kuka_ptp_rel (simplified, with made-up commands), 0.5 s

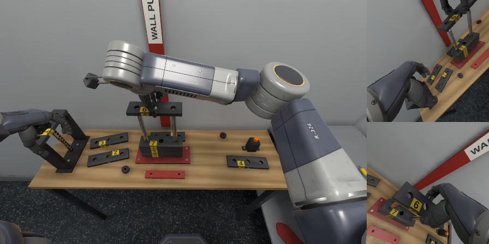R joints -8 99 -80 77 56 -103 76, 497 96 1072, 2 -13 -99, 100 -1 2, 49, tips 14 15 124, 24 78 125, 6 78 125, -10 43 56, -22 42 51. L joints 107 99 -76 116 107 -61 -4, 372 367 1052, 0 -1 -100, -97 26 0, 63, tips 15 -7 124, 24 -85 126, 6 -85 126, -10 -41 66, -21 -39 59. Torso joints 560. Base. Head 0 48. Camera 113 3 1419, 67 0 -74, 0 -100 0

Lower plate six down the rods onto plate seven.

R: PTP_REL {A1 0.74, A2 -5.89, A3 -3.90, A4 2.28, A5 -4.13, A6 3.64, A7 3.59}
R: GRIP(34.1)
L: PTP_REL {A1 -0.06, A2 -0.30, A3 -0.60, A4 0.14, A5 -0.54, A6 0.39, A7 0.01}
L: GRIP(62.9)
SET_torso({t1 3.2})
